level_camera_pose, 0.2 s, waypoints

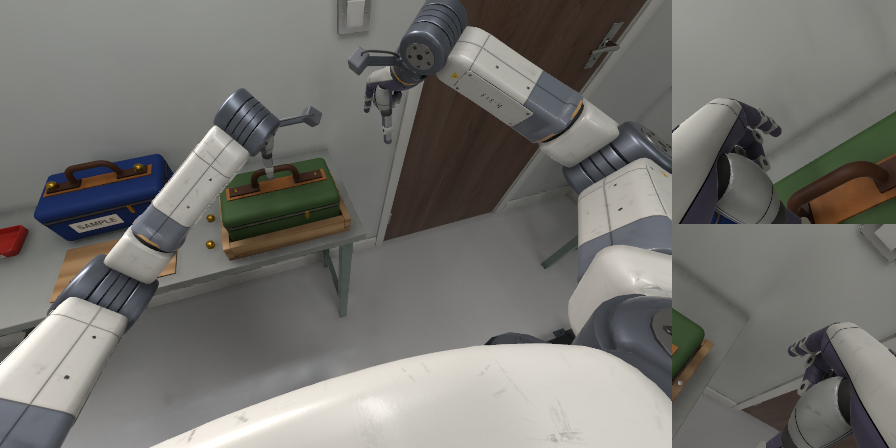R 89 348 529, 0 100 0, -30 0 96, 72, tips 15 -12 123, 16 105 124, 6 44 74, -10 40 66, -22 39 60. L -161 402 488, -8 98 19, 31 20 -93, 67, tips 15 10 124, 15 -100 125, 6 -44 75, -10 -40 66, -21 -39 59. Base. Camera 632, 0 81 59, 100 0 0
R522587382500600500470500596072t500500500i500500500m500500500r500500500l500500500 L460601372492598519531520407067t500500500i500500500m500500500r500500500l500500500 B500500500

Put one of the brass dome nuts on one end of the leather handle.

Rr500499500l501500500 L449601372494599515529516406048t500487501i500515500
